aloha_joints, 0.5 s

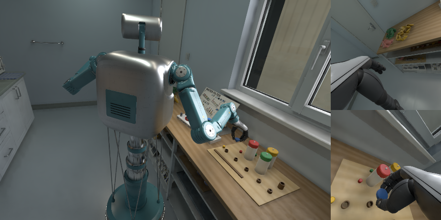R joints -32 31 41 120 11 -86 62, 213 -594 158, 0 -1 -100, 20 -98 1, 25, tips 15 27 124, 24 67 126, 6 67 125. L joints -22 47 46 125 62 -83 1, 329 482 281, 0 0 -100, -100 0 0, 96, tips 15 12 123, 21 -106 124, 4 -106 125. Torso joints 428. Base. Camera -800 -471 741, 85 31 -43, 38 -92 8
[-0.381, 0.824, 0.800, 2.173, 1.076, -1.452, 0.014, 1.00, 0.015, 0.012, 0.123, 0.021, -0.106, 0.124, 0.004, -0.106, 0.125, -0.556, 0.532, 0.709, 2.102, 0.196, -1.498, 1.088, 0.26, 0.015, 0.027, 0.124, 0.024, 0.067, 0.126, 0.006, 0.067, 0.125, 0.428, 0.000, 0.000, 0.000]

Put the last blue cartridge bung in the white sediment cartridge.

[-0.381, 0.824, 0.799, 2.173, 1.076, -1.452, 0.014, 1.00, 0.015, 0.012, 0.123, 0.021, -0.106, 0.124, 0.004, -0.106, 0.125, -0.435, 0.669, 0.505, 2.295, 0.259, -1.639, 1.045, 0.11, 0.016, 0.038, 0.122, 0.023, 0.061, 0.124, 0.006, 0.062, 0.123, 0.428, 0.000, 0.000, 0.000]
